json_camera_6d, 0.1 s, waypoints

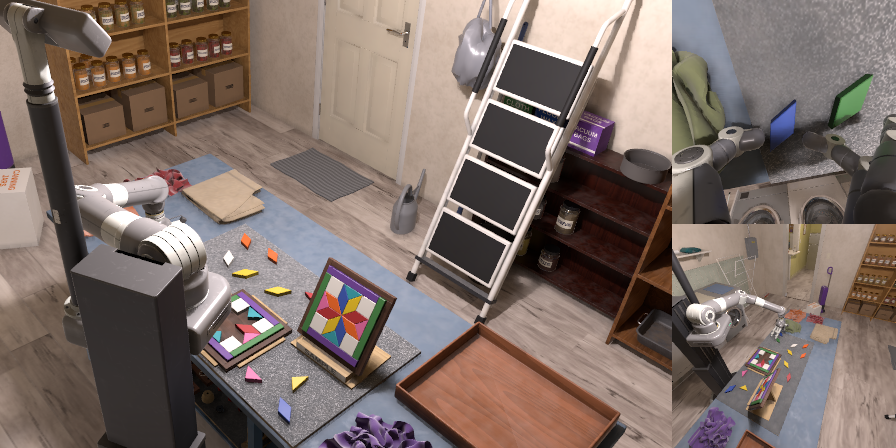R -594 130 2190, -3 85 52, 52 46 -72, 46, tips 0 -36 159, 30 125 157, 0 33 160, -30 124 157. Base. Camera 1435, 6 -82 -57
{"arm": {"position": [-0.594, 0.130, 2.190], "rotation": [0.856, -0.248, 0.453, 0.516, 0.461, -0.722], "gripper": 0.046, "thumb": [0.000, -0.036, 0.159], "index": [0.030, 0.125, 0.157], "middle": [0.000, 0.033, 0.160], "ring": [-0.030, 0.124, 0.157]}, "base": [0.000, 0.000, 0.000]}

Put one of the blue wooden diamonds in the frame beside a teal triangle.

{"arm": {"position": [-0.594, 0.133, 2.191], "rotation": [0.858, -0.251, 0.447, 0.512, 0.462, -0.724], "gripper": 0.041, "thumb": [0.000, -0.035, 0.159], "index": [0.030, 0.124, 0.157], "middle": [0.000, 0.031, 0.160], "ring": [-0.030, 0.125, 0.157]}, "base": [0.000, 0.000, 0.000]}
